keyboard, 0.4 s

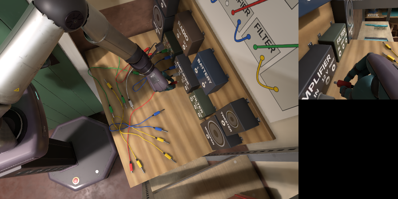R 134 777 327, 63 75 21, 32 0 -95, 1, tips 17 35 124, 16 58 125, 7 45 63, -10 43 56, -22 42 51. Base. Camera 892, 4 95 30, 100 -4 0

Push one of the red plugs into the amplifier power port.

> d14 w5 l1 x1
